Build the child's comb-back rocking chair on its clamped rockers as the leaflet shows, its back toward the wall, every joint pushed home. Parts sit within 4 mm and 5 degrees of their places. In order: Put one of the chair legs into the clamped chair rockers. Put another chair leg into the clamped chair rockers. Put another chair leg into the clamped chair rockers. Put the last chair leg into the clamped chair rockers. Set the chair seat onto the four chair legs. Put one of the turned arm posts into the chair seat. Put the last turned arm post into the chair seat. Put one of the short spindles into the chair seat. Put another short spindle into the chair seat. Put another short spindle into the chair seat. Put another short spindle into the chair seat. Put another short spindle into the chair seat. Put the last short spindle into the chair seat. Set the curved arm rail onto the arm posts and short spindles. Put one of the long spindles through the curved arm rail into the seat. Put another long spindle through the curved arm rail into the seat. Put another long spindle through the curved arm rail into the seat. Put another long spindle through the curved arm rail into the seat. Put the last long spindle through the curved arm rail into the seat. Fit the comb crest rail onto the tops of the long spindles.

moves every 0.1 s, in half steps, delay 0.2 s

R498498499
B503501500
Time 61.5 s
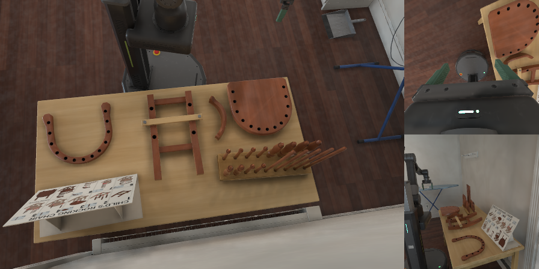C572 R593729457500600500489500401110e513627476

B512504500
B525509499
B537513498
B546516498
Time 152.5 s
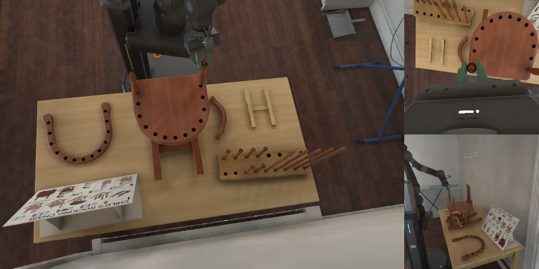C572 R517726384513593465406500465021e480623478

hold
R502500501
R502502501
R502508501
R503516499
R502520501
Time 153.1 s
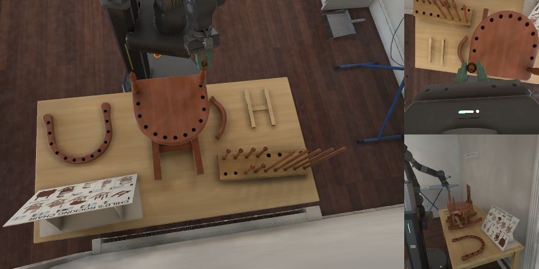C572 R517726384513593465406500465021e480623477

R500520500
R500520500
R500522500
R501520503
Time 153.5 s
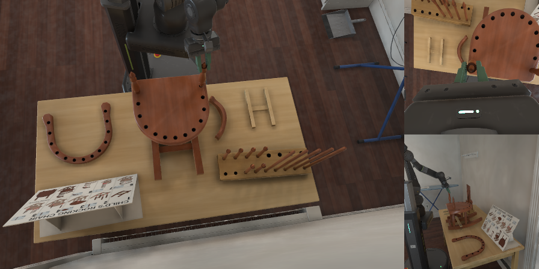C572 R517730384513593465406500465021e482623474

R501516503
R502508501
hold
R500504500
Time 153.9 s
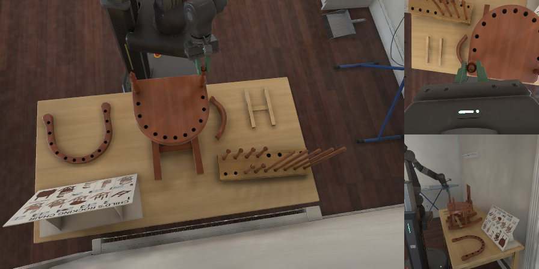C572 R517734384513593465406500465021e484623472

hold
hold
R502504501500500500513
hold
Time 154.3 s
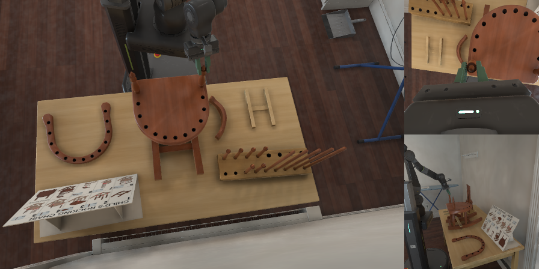C572 R517734384513593465406500465021e484623472

hold
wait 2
R500502500
hold
hold
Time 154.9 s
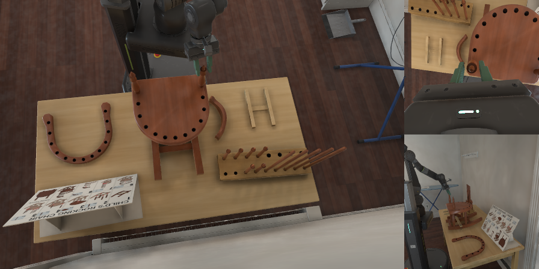C572 R517735384513593465406500465034e484623472

hold
hold
hold
R502500501
hold
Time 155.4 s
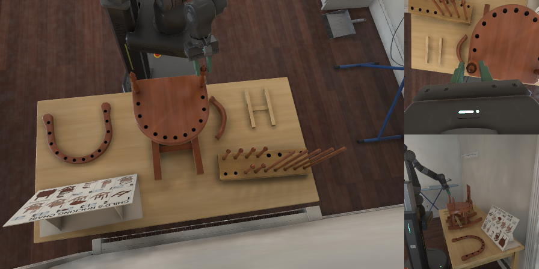C572 R517735384513593465406500465034e484623472

R502500501
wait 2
R501476503
R501450503
R499436502
R501438498
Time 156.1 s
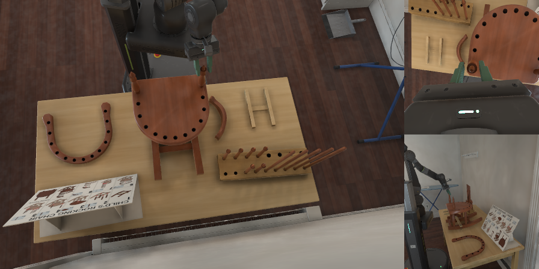C572 R518731384513593465406500465034e482623475

R507454486
R515478471502502501500
R523510451
R532534433502502501500
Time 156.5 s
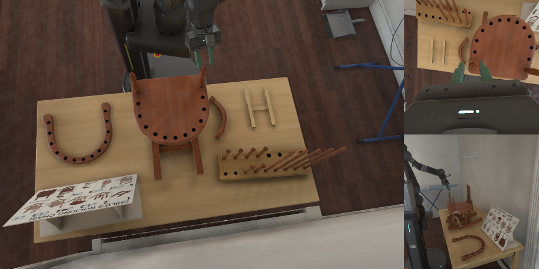C572 R518720382513593465406500465034e480623477

R535552423504504501500
R537562424504504501500
R536564426504504501500
R534564425506504502500
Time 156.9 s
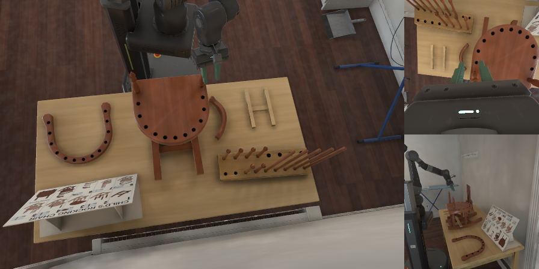C572 R526730364511594468405500468034e493625456

R534564425506506502500
R536562426506506502500
R538560427504504501500
R536558426504504501500
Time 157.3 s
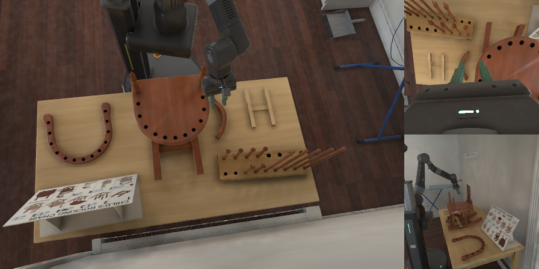C572 R533743349509596472404500471034e506633434

R536558426504504501500
R536560426
R533568434502502501500
R530572443
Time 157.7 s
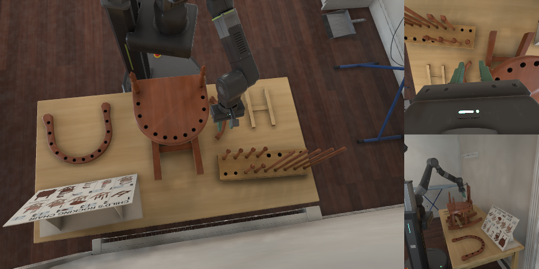C572 R541757332506597475403500474034e516646415

R520562463500502500500
R509546482
R501524496
hold
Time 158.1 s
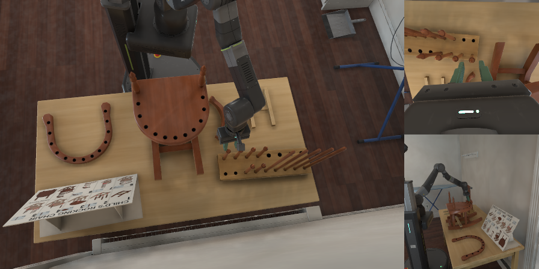C572 R547773321505597477403500475034e523658404

hold
hold
hold
hold
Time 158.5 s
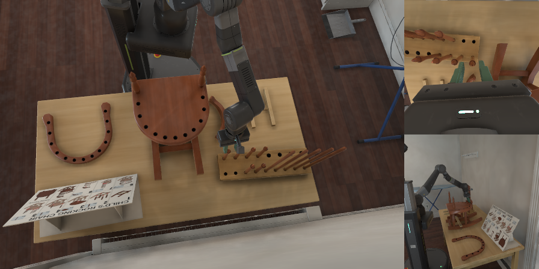C572 R547774321506597476403500475034e523658403

hold
R497496501
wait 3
R499518504
R499538504501500498500
R499546504
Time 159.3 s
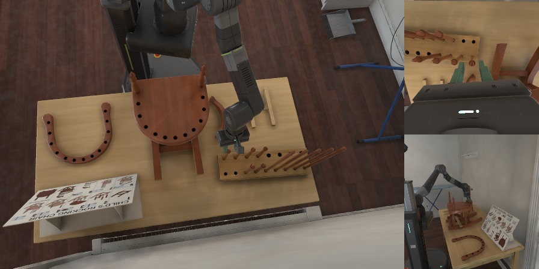C572 R547774321506597476403500475034e523659403

R497542501
R499532502
R499524502
R499512504
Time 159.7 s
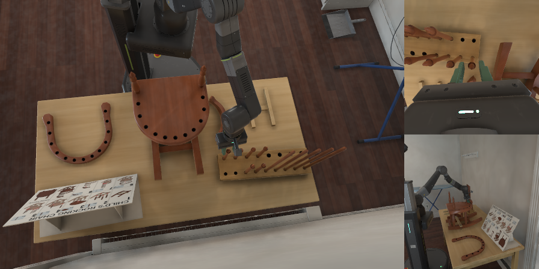C572 R547784321506597477403500475034e525663399

hold
hold
R499498502500500500466
hold
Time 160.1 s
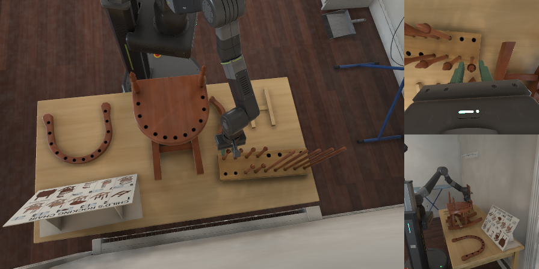C572 R547786321506597477403500475034e525664399

hold
hold
hold
hold
hold
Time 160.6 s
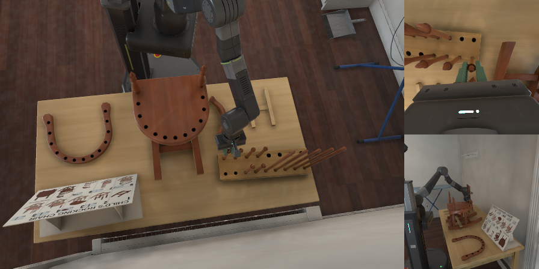C572 R547786321506597477403500475018e525664399

hold
R497476501
R497452501
R497434503
R492426504500502500500
R481414506
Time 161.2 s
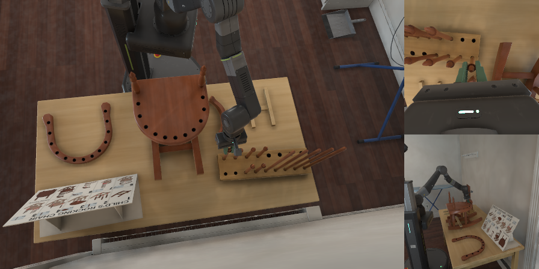C572 R546778321506597477403501475018e523660402

R471404510500504500500
R463402514500504500500
R456406515500504500500
R451408516502506501500
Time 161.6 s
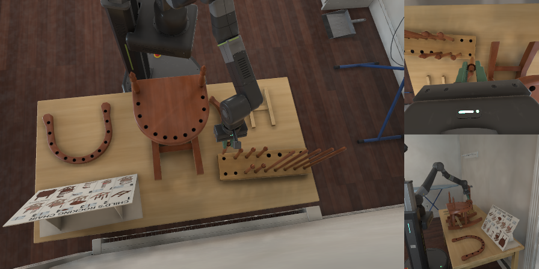C572 R541758323506597476402501478018e516649411

R451408516501508503500
R448412519499508502500
R441418521500510500500
R433424526500510500500
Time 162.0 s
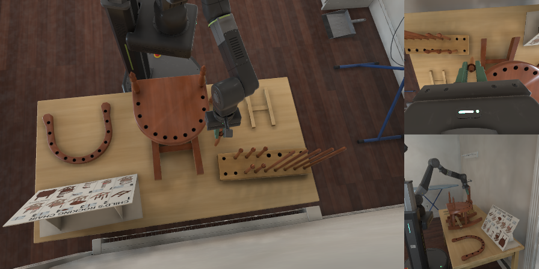C572 R530738326504597476401500483018e507639421

R427432530500512500500
R420444536500512500500
R415454539500514500500
R412466542499514502500
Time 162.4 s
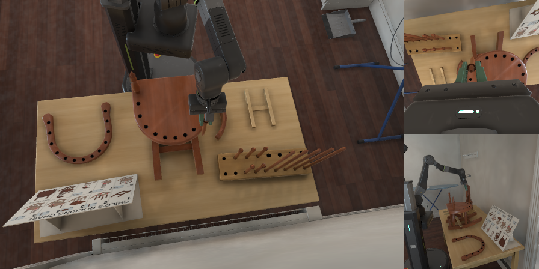C572 R514723333503597476400501492018e498632432

R408474545501514503500
R408484547502514501500
R408492547500514500500
R409498549499514502500
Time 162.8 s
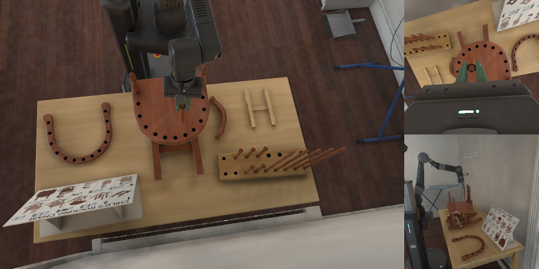C572 R491717343500597476400501504018e490627443

R409500549499512502500
R409504549500510500500
R410510547502508501500
R414518547501508503500
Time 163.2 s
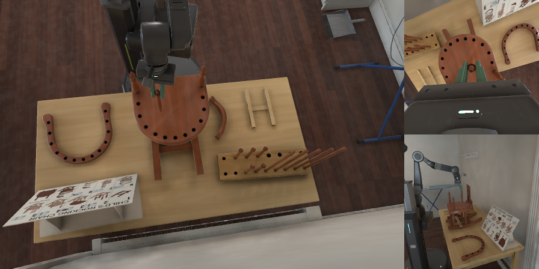C572 R471718354498597476401501512018e485625452

R423528541499506502500
R446532531500504500500
R472532517500504500500
R491520507
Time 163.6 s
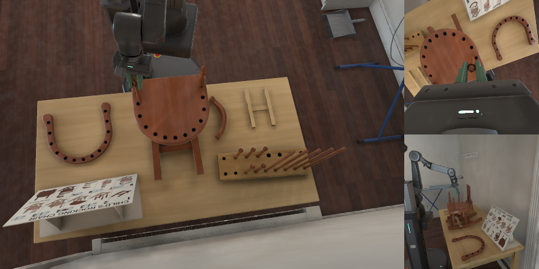C572 R456724362497597476401501516018e482624455

hold
hold
hold
hold
hold
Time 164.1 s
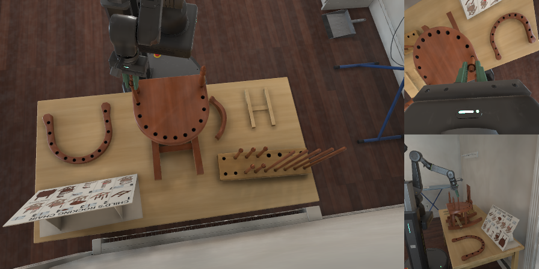C572 R455726362496597476401500517018e481625454

R504500501
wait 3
R501510503
R501520503
R501526503
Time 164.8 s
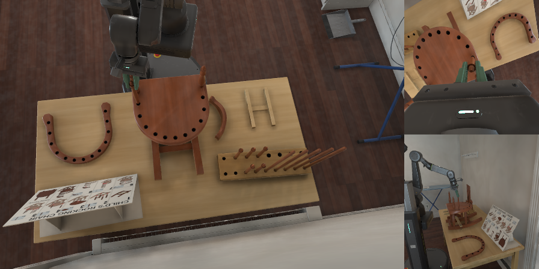C572 R455727362496597476401500517018e481625454

R501528503
R501526503
R501522503
R501512503
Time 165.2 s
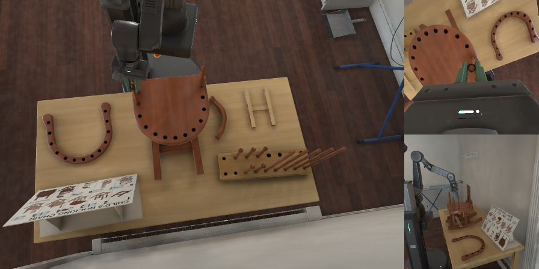C572 R455733362496597476401500517018e481625450

hold
R501502503
hold
R501502503502500501513
hold
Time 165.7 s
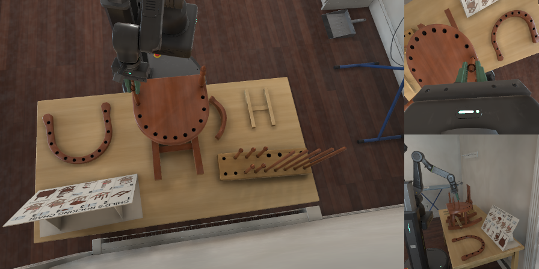C572 R455735362496597476401501517018e481625449

hold
hold
hold
hold
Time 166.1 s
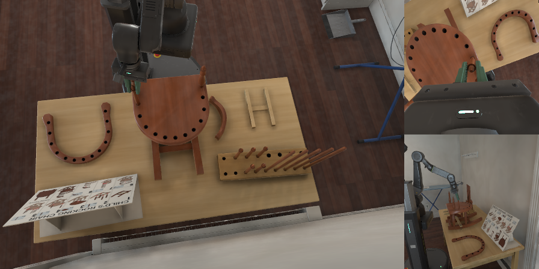C572 R455735362496597477401500517031e481626449

hold
hold
hold
hold
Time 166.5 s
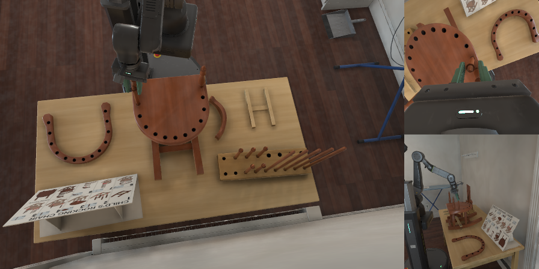C572 R455735362496597477401500517031e481626449

R502474501
R502450501500500500505
R501438503
R504438500
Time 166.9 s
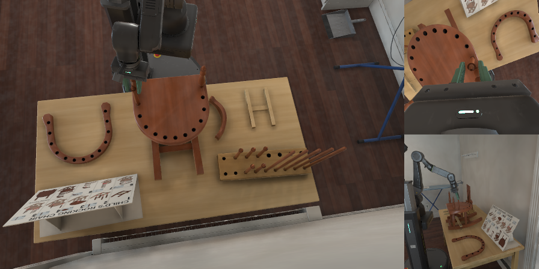C572 R455730362496597477401500517031e481625452

R519450494
R537468488498498499500
R564490477
R587510468497498501500
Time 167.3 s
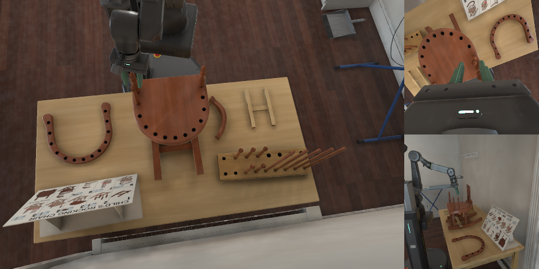C572 R461719360497597476401501516036e482624457

R594522465
R596528466498496499500
R594534465496496499500
R594536465496496499500
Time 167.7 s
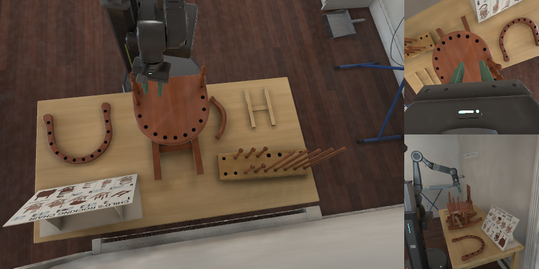C572 R479723353496597475401500515036e486625450

R594538467496494499500
R592540466496492500500
R592542466494492500500
R592542466494494500500
